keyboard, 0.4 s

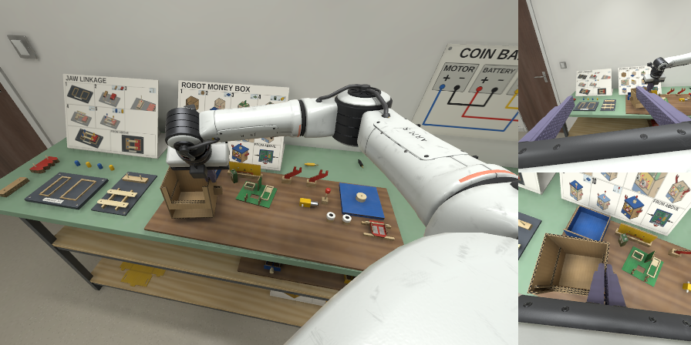R -135 425 484, -2 87 50, 100 0 3, 3. L -458 181 -59, 0 7 100, 100 -4 0, 128. Base. Head -39 40. Camera 558, 0 64 77, 100 0 0

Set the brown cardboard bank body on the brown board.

R> d9 r3 w1 q16 x3
